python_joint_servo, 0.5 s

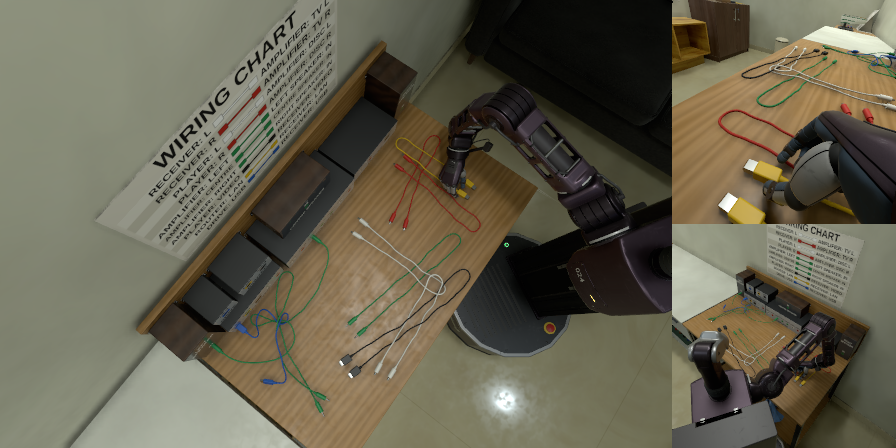R joints 134 54 131 104 -132 -61 -134, 220 -378 21, -27 43 -86, 85 52 0, 13, tips 13 21 104, 13 57 106, 6 36 62, -9 34 55, -18 32 50. Torso joints 567. Base. Camera 721 -138 1240, -9 -23 -97, -93 38 0
arm.servo_j([2.340, 0.947, 2.287, 1.814, -2.312, -1.057, -2.347])
arm.gripper.move(0.013)
arm.move_thumb(0.013, 0.021, 0.104)
arm.move_index(0.013, 0.057, 0.106)
arm.move_middle(0.006, 0.036, 0.062)
arm.move_ring(-0.009, 0.034, 0.055)
arm.move_little(-0.018, 0.032, 0.050)
torso.move(0.567)
base.move(0.000, 0.000, 0.000)

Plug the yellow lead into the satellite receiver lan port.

arm.servo_j([2.311, 0.978, 2.325, 1.796, -2.315, -1.033, -2.351])
arm.gripper.move(0.008)
arm.move_thumb(0.012, 0.025, 0.104)
arm.move_index(0.013, 0.051, 0.106)
arm.move_middle(0.005, 0.037, 0.062)
